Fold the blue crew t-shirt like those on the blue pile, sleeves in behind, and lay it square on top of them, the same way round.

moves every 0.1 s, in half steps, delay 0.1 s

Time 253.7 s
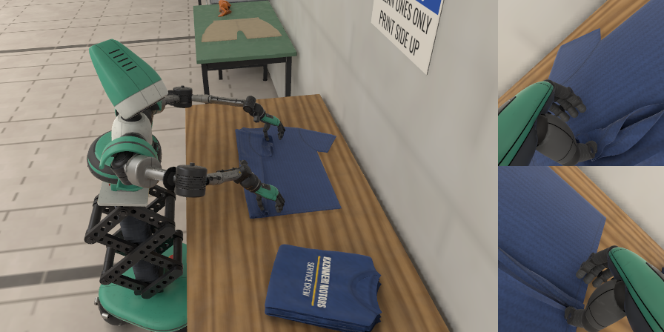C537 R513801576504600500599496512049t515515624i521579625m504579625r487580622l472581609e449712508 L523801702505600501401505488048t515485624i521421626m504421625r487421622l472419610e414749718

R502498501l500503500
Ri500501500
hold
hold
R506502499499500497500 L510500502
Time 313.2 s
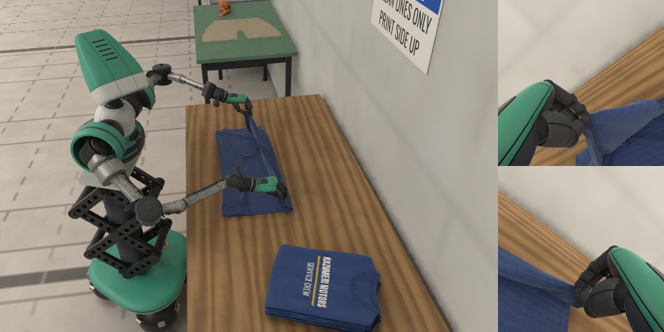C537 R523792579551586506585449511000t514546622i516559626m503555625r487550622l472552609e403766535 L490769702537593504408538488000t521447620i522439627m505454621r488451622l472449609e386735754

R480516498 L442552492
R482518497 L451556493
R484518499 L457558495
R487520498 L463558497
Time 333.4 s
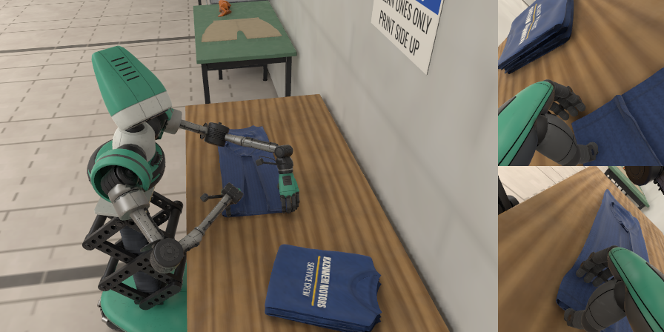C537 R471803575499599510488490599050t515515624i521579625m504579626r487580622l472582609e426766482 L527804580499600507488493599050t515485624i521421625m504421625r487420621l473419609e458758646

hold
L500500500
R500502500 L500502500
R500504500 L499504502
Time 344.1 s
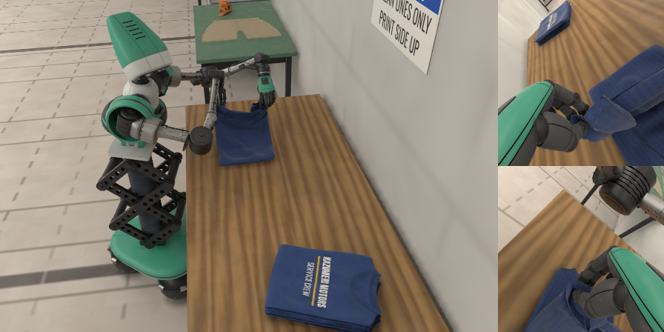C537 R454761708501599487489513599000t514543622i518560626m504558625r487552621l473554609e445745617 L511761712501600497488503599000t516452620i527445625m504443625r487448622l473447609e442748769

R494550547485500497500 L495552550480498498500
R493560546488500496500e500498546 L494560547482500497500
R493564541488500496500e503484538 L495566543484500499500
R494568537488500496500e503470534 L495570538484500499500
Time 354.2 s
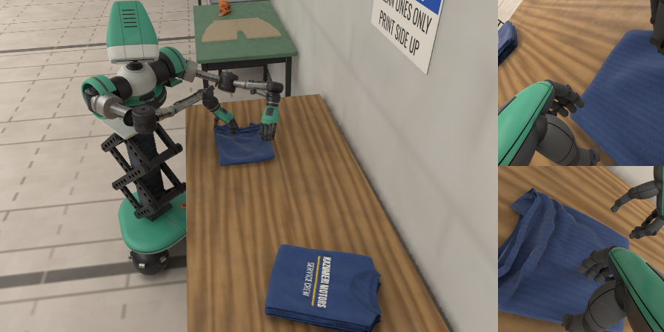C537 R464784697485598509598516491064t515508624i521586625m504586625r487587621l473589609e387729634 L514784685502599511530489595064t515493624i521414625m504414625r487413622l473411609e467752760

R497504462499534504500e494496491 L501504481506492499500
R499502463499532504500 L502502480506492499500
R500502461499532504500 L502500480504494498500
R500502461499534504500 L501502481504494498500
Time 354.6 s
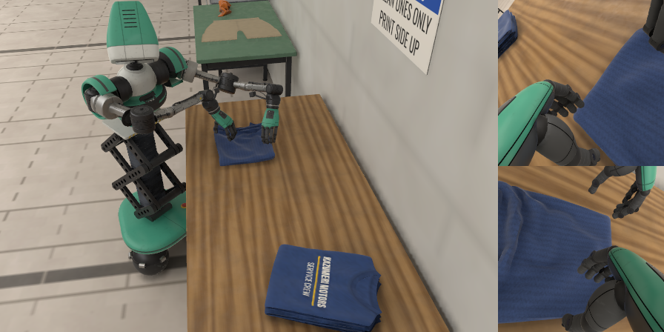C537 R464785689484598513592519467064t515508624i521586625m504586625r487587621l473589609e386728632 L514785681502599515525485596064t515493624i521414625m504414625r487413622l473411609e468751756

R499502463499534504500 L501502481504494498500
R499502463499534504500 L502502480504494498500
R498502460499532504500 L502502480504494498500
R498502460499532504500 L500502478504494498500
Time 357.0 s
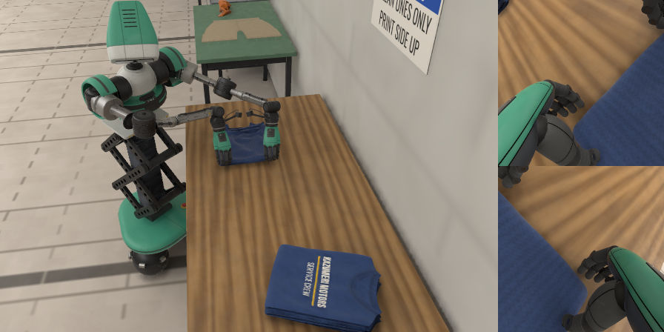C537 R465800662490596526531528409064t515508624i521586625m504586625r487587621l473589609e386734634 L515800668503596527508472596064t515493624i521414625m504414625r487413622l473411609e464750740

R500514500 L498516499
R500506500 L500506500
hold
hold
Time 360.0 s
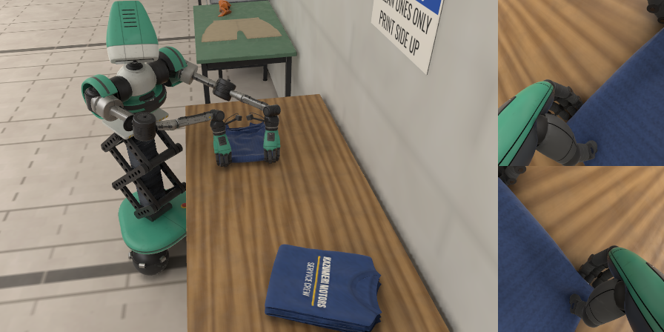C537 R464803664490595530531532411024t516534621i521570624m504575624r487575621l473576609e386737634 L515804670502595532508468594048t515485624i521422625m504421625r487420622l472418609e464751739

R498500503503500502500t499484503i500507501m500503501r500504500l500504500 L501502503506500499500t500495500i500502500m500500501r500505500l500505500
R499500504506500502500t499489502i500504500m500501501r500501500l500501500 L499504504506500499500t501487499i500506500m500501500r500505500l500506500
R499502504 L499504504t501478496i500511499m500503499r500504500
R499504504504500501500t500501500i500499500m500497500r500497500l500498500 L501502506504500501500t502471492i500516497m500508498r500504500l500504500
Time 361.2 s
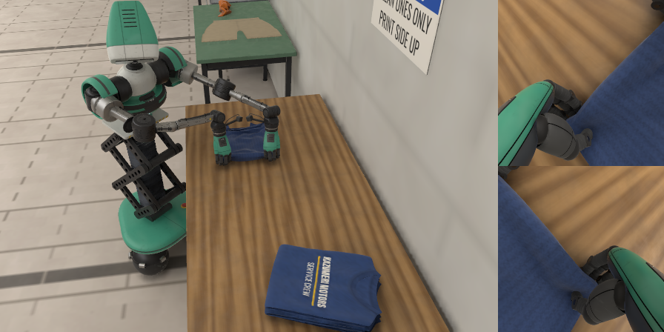C537 R463804666487591539530542414012t516539620i521564624m504568624r487567621l472570610e385739633 L515804672503591541508459591020t516468623i521434625m504431625r487433622l472431609e463749736

R498504506504500501500t500505499r500497500l500497500 L499502504506500499500t500498500m500501500r500504500l500504500
R498504503504500501500t501508498i500493499m500497500r500497500l500497500 L499504504506500499500t500491498i500503499m500502499
R498504503505500503500m500497500 L501504506504500501500t501484496i500507498m500503499r500504500
R499504504t501513495i500490498m500495499r500498500l500498500 L502502504504500501500t502478492i500511497m500505498l501502500
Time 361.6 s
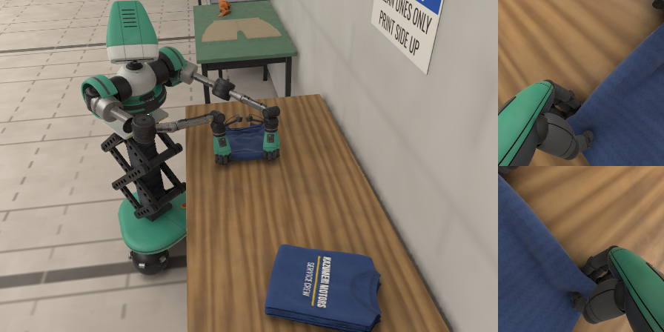C537 R463804667486590542529544415011t517539621i521563624m504566624r487564622l472565610e385740633 L515805673504590544508455589017t515467623i521435624m504434624r487436622l472434609e463749735

Rt502524489i499484495m501492498r500497500l500498500 Lt503473487i499515495m500507498
Lt503475487i499514495m500508498r500502500l500502500
Rl500498500 L499502502t503477489l500502500
Rt502521491i500486495m500494498r501497500l500498500 Lt503479489r500502500l500502500
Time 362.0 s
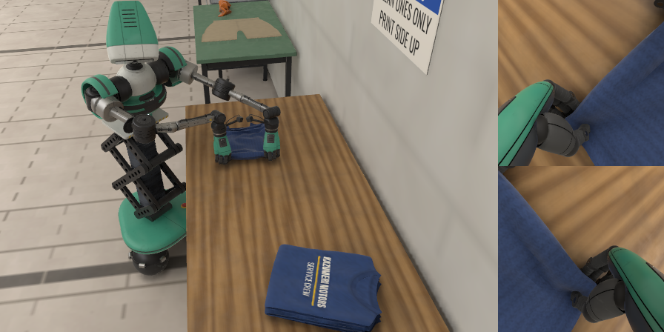C537 R463804667485589543529545416008t517540622i521562624m505563624r487562622l472563610e385740634 L515805674503589546508454588005t516458621i521439624m504437624r487438621l472436609e463748734

Rt501518492i500487496l500498500 L502502501t503480491i500513496r500502500l500502500
Rt501515494i500488497r500497500 Lt502483493i500512497r500502500l500502500
R499502502t500513495i499489497m500495499l500499500 L502502501t501486495i500510498m501505499r500502500
Rt500511496i499490497m500496499r500497499l500499500 Lt501488495r500502500l500502500
R499504502t500509497i499492498m500497499 Lt501491497i499508498r500503500
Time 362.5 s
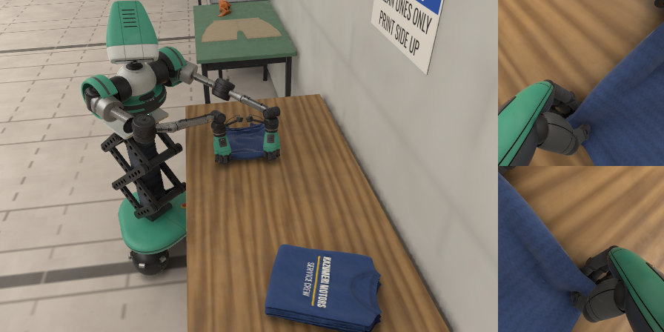C537 R463804667485589543529545416008t517539622i521562625m504563625r487560622l472561610e385740634 L515805674503589546508454589005t516458622i521438625m504437624r487440622l472439609e463748734

Rt500513495i499490497m500496498l500499500 L501504503t501488495i499510497l500502500
Rt502524489i499484494m500493497 Lt502479490i499515495m500507498
Rt503529486i499481493m500491497 Lt503474487i499517494m500508497
Rt503529485 Lt503472486i499518493m500509497
R499504502t503529485 L502502501t503472485
Rt503530484i500480492m501491496r500497500l500499500 Lt503471484i500519492m500510496r500502499l500501500
Ri500479492 L501504503
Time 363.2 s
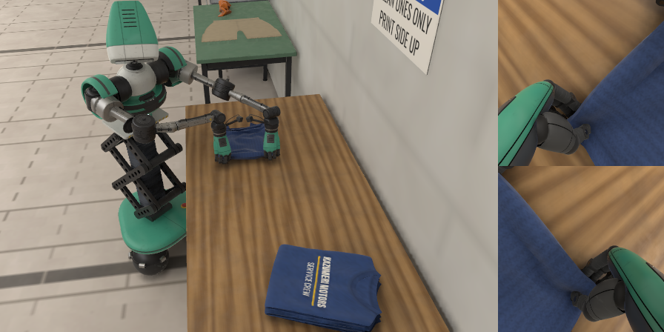C537 R463804667485589543529545416007t516540622i519562625m504562625r487559622l472560610e385740634 L515805674503589546508454589004t516458622i521439625m504439625r487442622l472441609e463748734

Rm501490496 Li499520492
Rl501499500 Lt503471484r501502500
hold
Ll500501500
Lm501510496r500502499
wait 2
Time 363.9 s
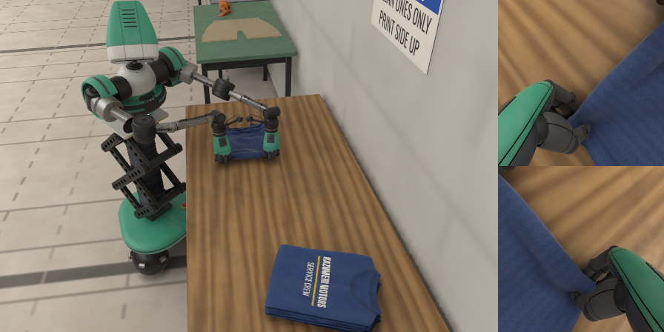C537 R463804667485589543529545416006t516540622i518562625m504561625r487558623l473558610e385740634 L515805674503589546508454589004t517458622i522439625m504439625r487443622l472443609e463748734

R498496503498500499500r500497499 L501494503497500501500
R498488506497500498500 L501486506494500498500
R499478512494500498500 L501474513493500500500m500510496
R499468516494500498500i502478492 L499466516493500500500t503470484r500502500
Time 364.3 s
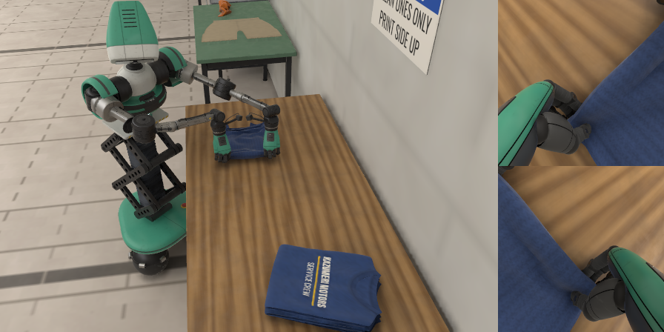C537 R463802668486590542529544415006t516541622i518562625m504561625r487557622l473558610e385739633 L515803674504590543508457590004t517458622i522439625m504439625r487443622l472443609e464749737

R496458519494500498500 L497458518493500500500
R495456521494500498500t503530484i500478491m500490496l500499500 L497452522494500501500i498521492m501510496
R497452522494500498500t502531484 L497450525494500501500m501511496
R496450524496500499500 L496450527494500501500
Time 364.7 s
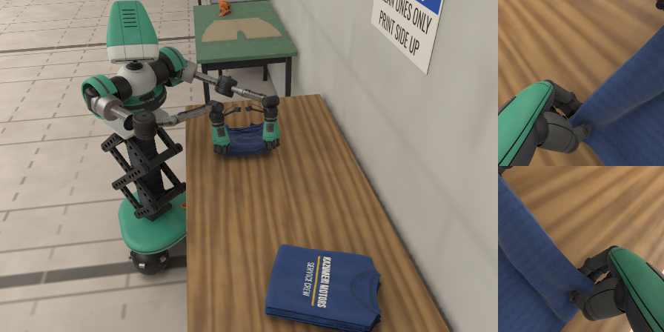C537 R463794672488592537530539413006t518540623i523561626m504561625r487557622l473557610e386736634 L515794679504592539508461592003t517458622i521439626m504439625r487444622l472443609e466750745

R495450528496500499500i497478491m500490496r501497499 L498450528494500501500t503470483r500502499l500501500
R495450528494500498500t502531483e511470512 L498448528494500501500i499522491
R496454527493498500500l500499500e511468515 L496452527494500501500
R496458524493500500500i500477491e510462514 L497456525496500502500t503469483
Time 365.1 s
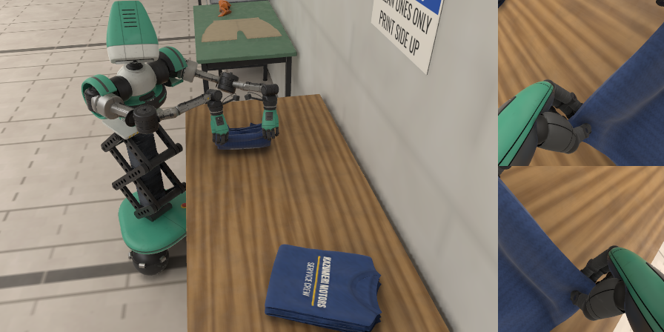C537 R462783678489594533531535412006t517541623i519562626m504561625r487556622l473557610e388730636 L514783684504594534508465593003t517458623i523439626m504440625r487445622l472444609e468749753

R496466519496500499500m501490496e508460510 L498464520496500502500
R497472515496500499500e503468507 L499470516494500501500
L499482509m500511495
R499494502498500499500
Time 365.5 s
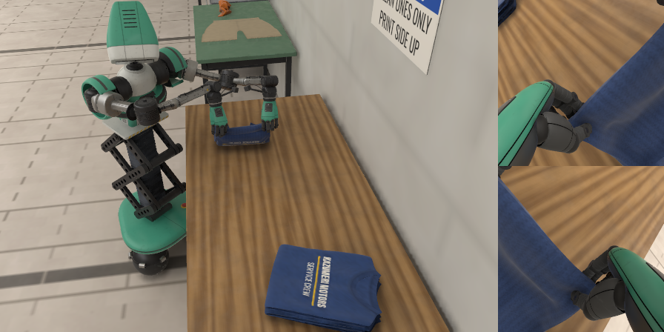C537 R461776682489595530531532410005t516541623i516562626m504560625r487556622l473556609e390723639 L514776688503595531509469595003t518458623i524439626m504440625r487445622l472444609e469748758

hold
hold
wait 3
R497500501
hold
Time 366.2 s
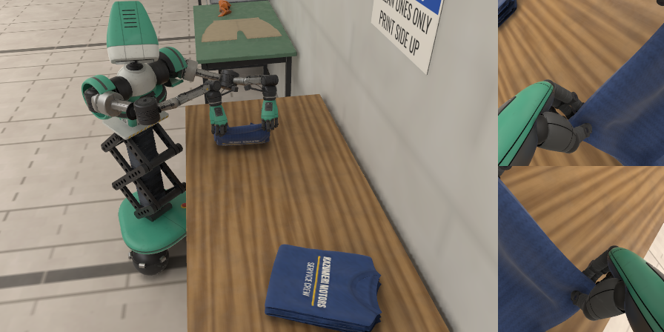C537 R461776681490595530531531410005t516541623i516562626m504560625r487556622l473556609e390722639 L514776688503595531509469595003t518458623i524439626m503440625r487445622l472444609e469748758

hold
hold
R500496500 L500496500
R499484502e498502503 L499484502e496486499
R499466502e494496508 L499466502498500499500e491468496
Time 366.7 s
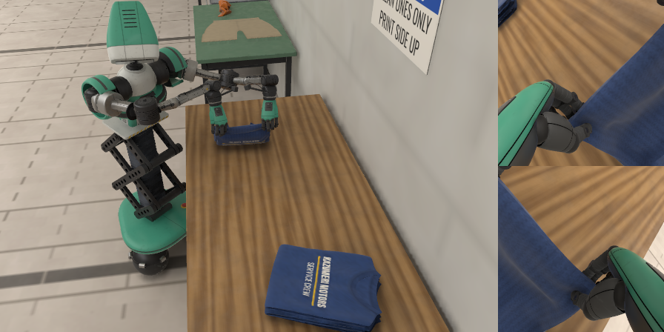C537 R461775681490595530531531410005t516541623i516562626m504560625r487556622l473556609e390722639 L514775688503595531509469595003t518458623i524439626m503440625r487445622l472444609e469748758

R499450502e491484513 L497448501e487454494
R496446502498500499500e491480513 L497446501e488452489
R496452502e492480512 L498452499e489454488
R500460500e494478513 L501462498e490458490
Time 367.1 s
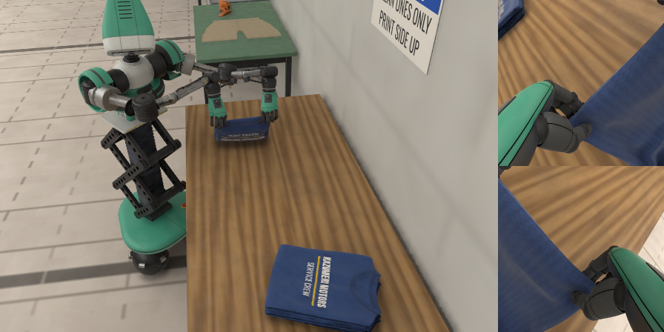C537 R461765682490595529532531410005t516541623i516562626m504560625r487556622l473556609e389719641 L514764688504595530508470595003t518458623i524439626m503440625r487445622l472444609e467739756

R503470499502500501500e494478513 L501472498e488460492
Re493482510 L500486500502500501500e489468495
L500498500
R498500499 L500502500
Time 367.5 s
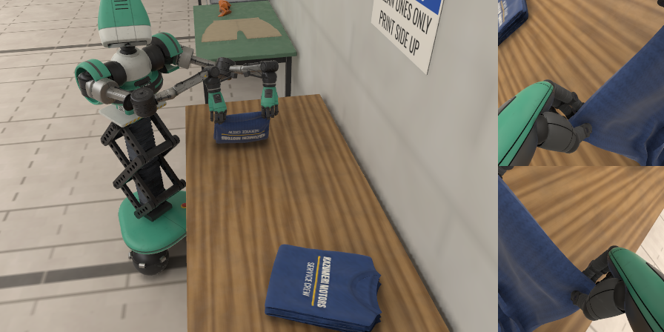C537 R461760682490595530532531410005t516541623i516562626m504560625r487556622l473556609e387715644 L514759688503595531509469595003t518458623i524439626m503440625r487445622l472444609e464730755

R499496497 L500498500
R501490498e499494502 L500490500e499494502
R500490500e498492503 L500488500e498490499
R496490502e498492503 L499488502e498488499
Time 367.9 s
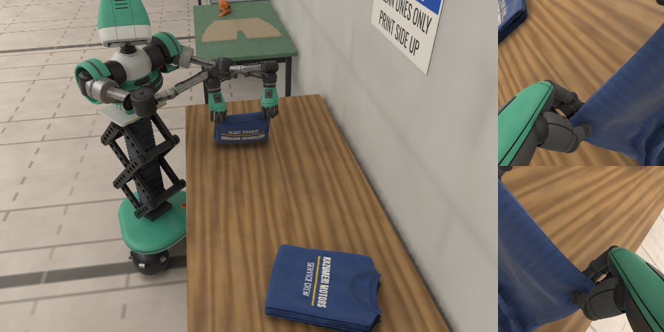C537 R461759681490595530531531410005t516541623i516562626m504560625r487556622l473556609e387715644 L514759688503595531509469595003t518458623i524439626m503440625r487445622l472444609e464730754

R496492502e499494502 L499490502e498490499
R500488500e498492503 L500488500e498490499
R501490498e498492503 L501490498e497490498
R498490499e498492503 L500490500e498490499
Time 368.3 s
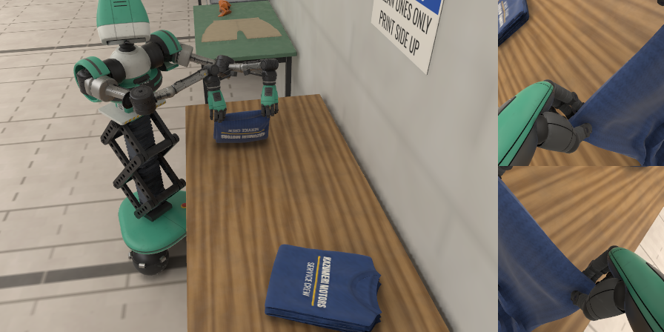C537 R461757682490595530531531410005t516541623i516562626m504560625r487556622l473556609e387713644 L514757688503595531509469595003t518458623i524439626m503440625r487445622l472444609e464727754

R497490501m500490496e498494503 L498490499e498490499
R497490501e498494503 L497490501e498490499
R500492500 L500490500
R500492500i504477491 L500492500
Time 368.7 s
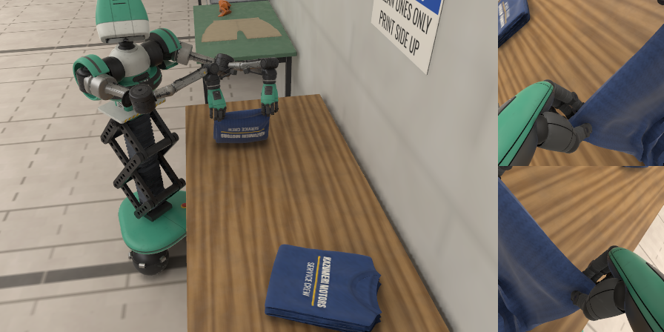C537 R461755681490595529531531410005t516541623i516562626m503560625r487556622l473556609e386711645 L514755688503595531509469595003t518458623i524439626m503440625r487445622l472444609e463725754

hold
R500494500t503532483e499496502 L500494500e498494499
Rr500498500
Rt501532483
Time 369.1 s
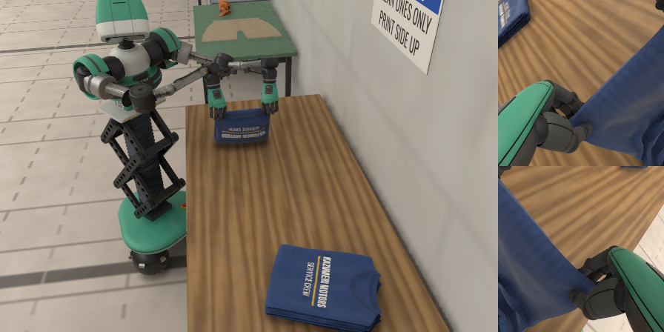C537 R461754681490595530531531410005t519541623i524561626m503560625r487556622l473556609e386711645 L514754688503595531509469595003t518458623i524439626m503440625r487445622l472444609e463724754

Rm501489495l500499500
hold
hold
hold
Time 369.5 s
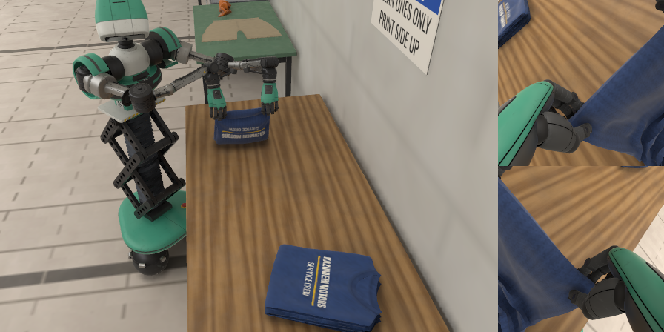C537 R461755681490595530531531410005t520541623i524561626m504560625r487556623l473555609e386711645 L514754688503595531509469595003t518458623i524439626m503440625r487445622l472444609e463724754

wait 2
R499478509494502498500e504478505 L497478508494498501500
R497458518491502496500e507452507 L497460515490498500500
R495450521489500495500e508444510 L498450520489500502500
R495452521488500496500e505446513 L497450522489500502500
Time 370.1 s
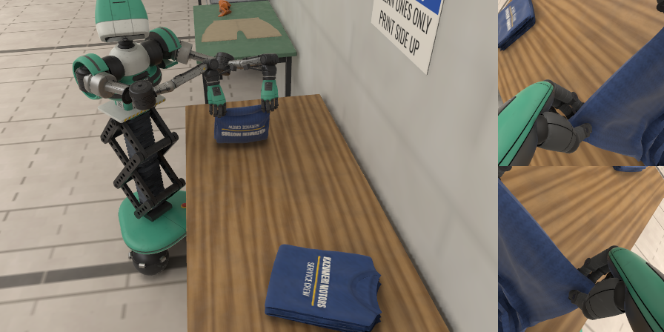C537 R461750683491596526531528409005t520541623i524561626m504560625r487556623l473555609e387706646 L514750689503596527508473596003t518458623i524439626m503440625r487445622l472444609e463724756

R496450519488500496500e506444519 L496448519487500501500
R496452517490500498500e504444519 L499452519489500502500
R497450518490500498500i496476490e501442523 L499450519489500502500
R496452517490500498500e500444524 L497452518490500500500e502496508
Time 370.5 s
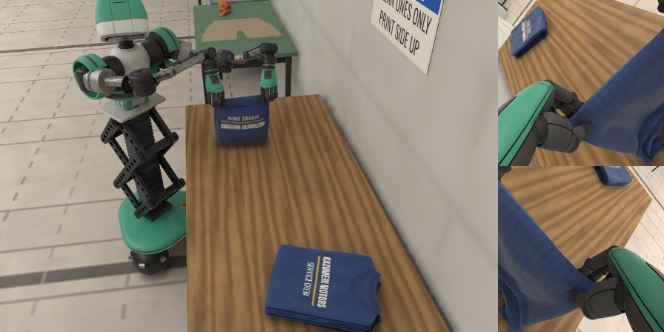C537 R461740687494598518532519407005t520541623i524562626m504560625r487556623l473555609e388694650 L513740693502598519508481598003t518458623i524439626m503440625r487445622l472444609e464723760

R496454512490498498500r500497499e496448519 L498454513490498500500e504490512
R499454502491498496500t500534482i490480492e493448517 L498454506490498500500
R498456499492498497500 L499456504492498502500
R498454499492498497500 L498456503492498502500
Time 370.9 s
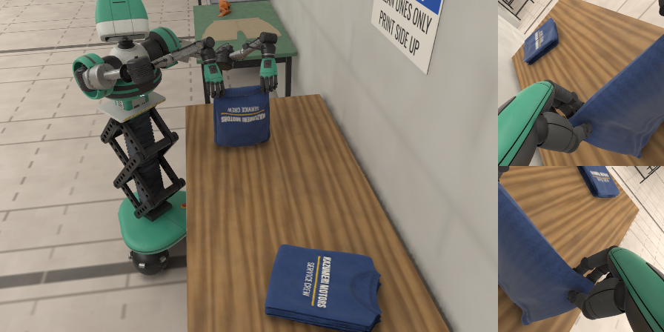C537 R460730689497599511533511406005t521540623i530559626m504560625r487555623l473555609e387682654 L513730696501599511507489599003t518458623i524439626m503440625r487445622l472444609e465720763

R500456500491498496500i492477490e491466513 L498456503492498502500l500501500
R500456500491498496500t501533482e489458516 L499454504490498500500
R498456499491498496500e490464515 L499454504490498500500
R498458499492498497500e491472513 L499458504492498502500
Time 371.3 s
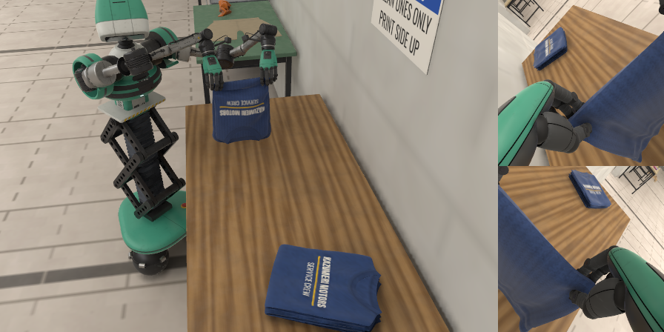C537 R460720689499600504534504406005t518541623i524562626m503560625r487554622l473555609e386675657 L513720696500600504506496600003t518458622i524439626m503440625r487445622l472445609e466717763

R498474499496498499500e497488508 L499474502494498501500
Re499498502
hold
hold
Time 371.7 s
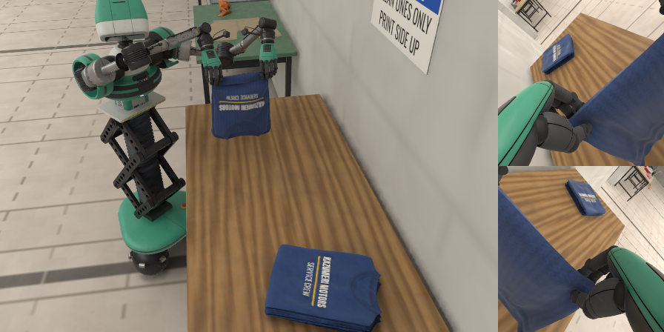C537 R460715688500600500536500407005t518541623i523562626m503560625r487554622l473555609e385671659 L513715697500600500505500600003t518458622i524439626m503440625r487445622l472445609e466715763

hold
hold
hold
hold
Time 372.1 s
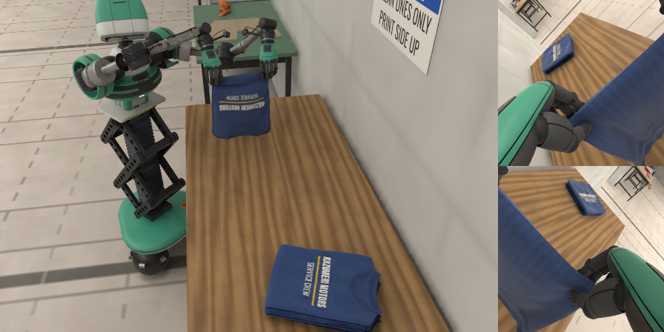C537 R460715688500600500536500407005t518541623i523562626m503560625r487554622l473555609e385671659 L513715697500600500505500600003t518458622i524439626m503440625r487445622l472445609e466716763

hold
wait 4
R498500489497498501500 L499500494497498501500
R498500479496494499500 L495500489497496501500
R494498469496492499500 L493498483496494499500
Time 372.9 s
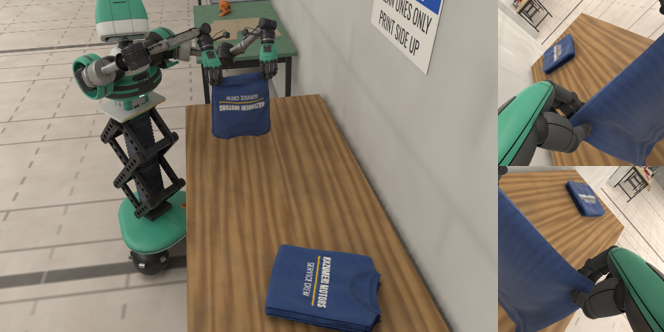C537 R460715687500600499537499407005t518541623i523562627m503560625r487554622l473555609e384671658 L513715696500600499504501600003t518458622i524439626m503440625r487445622l472445609e466716763

R493498464494492498500 L490496479496492499500
R494498457495490497500 L490498476493488500500
R493498451495488497500 L489498473493488500500
R494498445492486497500 L489498470491486499500
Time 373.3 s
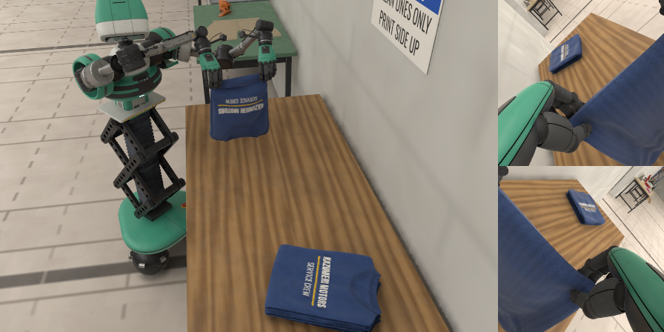C537 R459715678502600496543495410005t518541623i523562627m503560625r487554622l473555609e381671651 L511715691500600495497505600003t518458622i524439626m503440625r487445622l472445609e466718763

R494498442491486496500 L487498469490486500500
R493498439492484494500e461490454 L487496466490484500500
R494498435492484494500e458494452 L483496464488484499500
R493496432492484494500e458500452 L481498460490484498500
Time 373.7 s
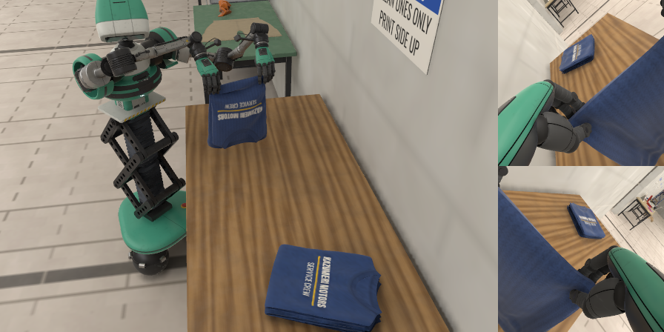C537 R458714665507599490553488416005t519542623i523562627m503560625r487554622l473555609e374670641 L508714683502599488486512598003t518457622i524439626m503440625r487445622l472445609e465721762

R493498429492484494500e456506450 L481498460490482498500
R494496428492482494500e451506451 L480496459490482498500
R494498428492482494500e450510453 L480496459490482498500r501502500
R496498429493482493500e446510455 L480498459488482496500
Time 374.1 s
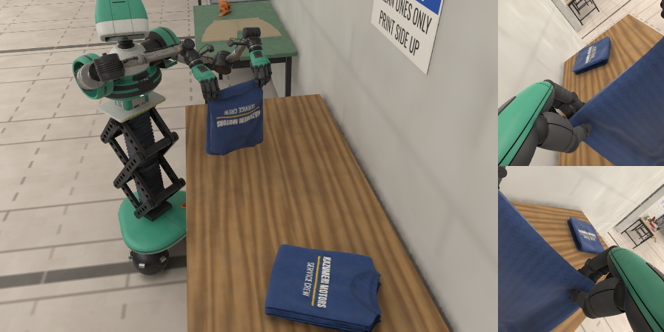C537 R457714649512598484563480425004t519542623i523562627m503560625r487554622l473555609e365670631 L504714674505598481473519594003t518457622i524438626m503440625r487445622l472445609e464725761

R496498429491482492500 L479496456488482496500
R495498431491482492500 L478498458488482496500
R496498432494482491500l500499500 L478498458489482495500
R498498433494484491500 L477498460491484496500r500502499
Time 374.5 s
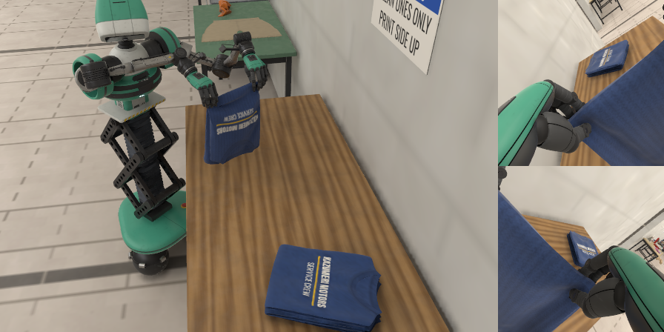C537 R457714634520596481571472435004t520542623i523562627m503560625r487554622l473555609e354673622 L500714665511596474462528588003t517457622i524438626m503440626r488445622l472445609e462728758

R497498434494484491500 L479498461491484496500
R498498440494484491500i497474489 L480498462491484496500
R498498443496484492500e461512483 L482498463492484494500
R498498447496486492500e464512485 L480498466493486495500
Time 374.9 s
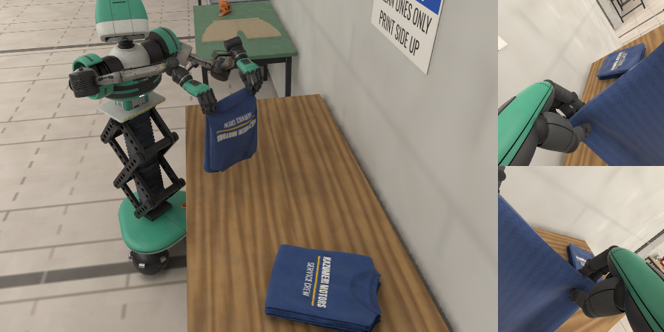C537 R457714620528594480576465446004t520543623i522563627m503560625r487554622l473554609e344678616 L496713656518594470452535581003t517457622i525438626m503440626r487445622l472445609e461731754

R499496453496488492500m501489495 L482498470493488495500
R500498458497490493500 L483498471493488495500
R499498463496490495500 L487500476495490497500
R500500468496492495500 L489498480495492497500
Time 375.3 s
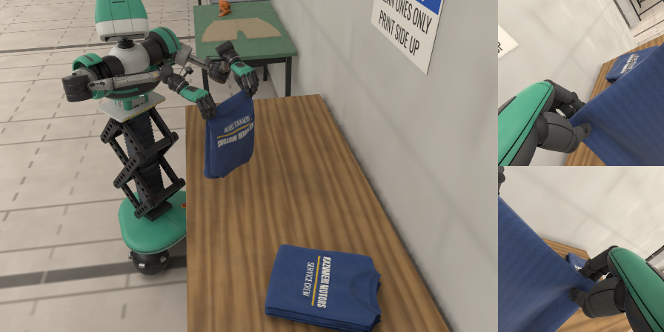C537 R457713610535592480579460454004t520543623i522563627m503560625r487553622l473554609e338681613 L493713649524592468446540574003t517457622i525438626m503440626r487445622l472445609e459732749

R500500476498494496500 L491498484497494498500m501512495
R499498487 L494498491498496499500
hold
hold
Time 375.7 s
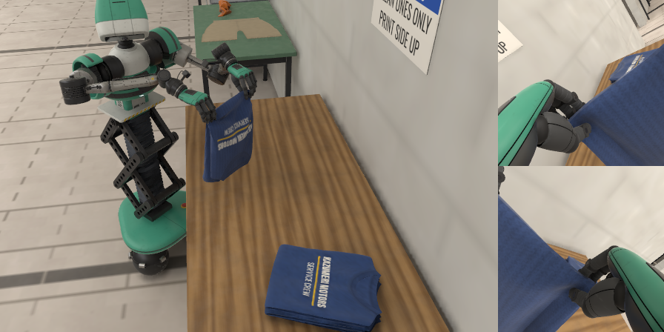C537 R457713605537591480580458457004t521543623i522563627m503560625r487553622l473554609e335683612 L491713646526591467444542571003t517457622i525438626m504440626r487445622l472445609e458732746

hold
hold
R499498502
R501498503
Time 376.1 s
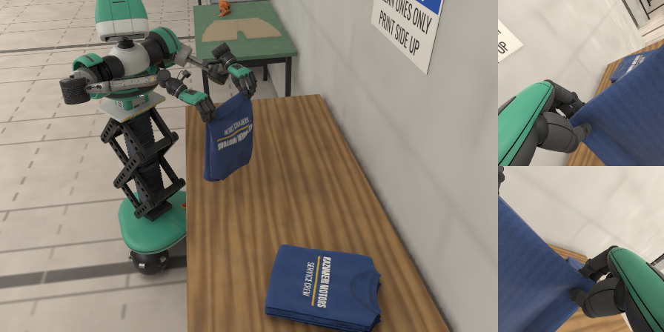C537 R457713605537591480580458457004t521543623i522563627m503560625r487553622l473554609e335683612 L491713646526591467444542571003t517457622i525438626m504440626r487445622l472445609e458732746

hold
hold
hold
hold
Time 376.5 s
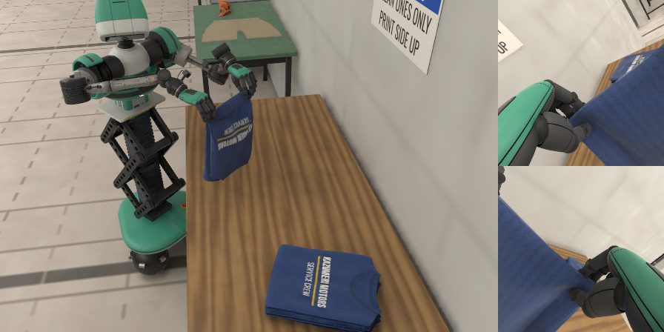C537 R457713606537591480580458457004t521543623i522563627m503560625r487553622l473554609e335683612 L491713646526591467444542571003t517457622i525438626m504440626r487445622l472445609e458732746

hold
hold
B501498500
B505493503
B510485506
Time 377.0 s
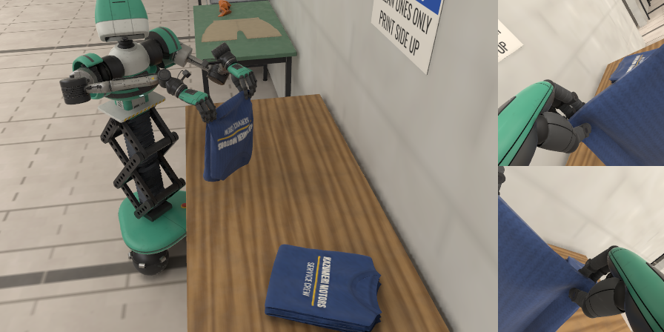C537 R457713606537591480580458457004t521543623i522563627m503560625r487553622l473554609e335683612 L491713646526591467444542571003t517457622i525438626m504440626r487445622l472445609e458732746

B515477509
B520469511
Rm501489495 B525462514
B530457517
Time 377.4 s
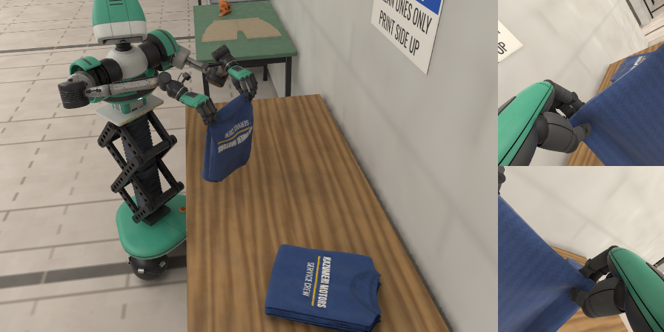C537 R459713598537591480581458459004t521543623i522563627m503560625r487553622l473554609e337683600 L492713639527591467442542570003t517457622i525438626m504440626r487445622l472445609e457732738

B533452519
L501500498 B535448520
B537445521
B539443521
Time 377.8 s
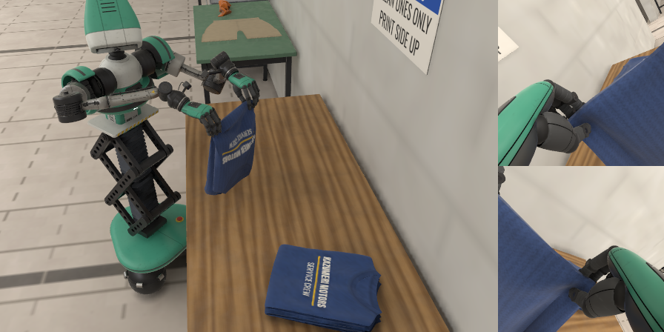C537 R464713579539591483583458464003t521543623i522563627m503560625r487553622l473554609e342683575 L495713622529591469439542567003t517457622i525438626m504440626r487445622l472445609e454732719

B539442522
B539444522
B537446521
B535448519
